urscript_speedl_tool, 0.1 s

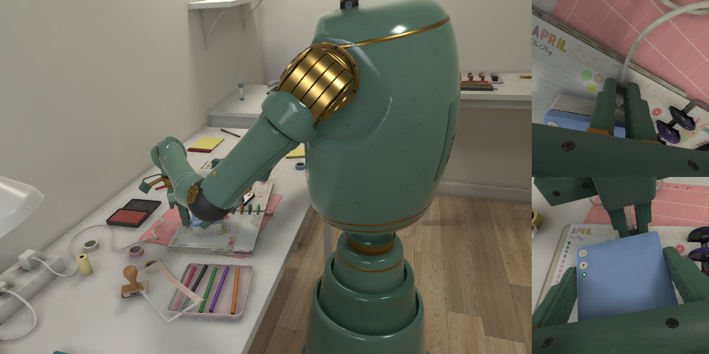R -216 593 929, -78 61 -12, -15 0 99, 85. L -275 611 941, 5 100 0, -13 0 99, 11. Base. Camera 1382, -3 46 89, 100 7 0

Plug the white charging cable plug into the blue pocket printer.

speedl(in_tool([0.002, 0.002, 0.007, 0.00, 0.00, 0.00]), a=5) # right
rq_move(80) # right
speedl(in_tool([-0.007, 0.009, 0.003, 0.00, 0.00, 0.00]), a=5) # left
rq_move(254) # left
set_base([0.000, 0.000, 0.00])
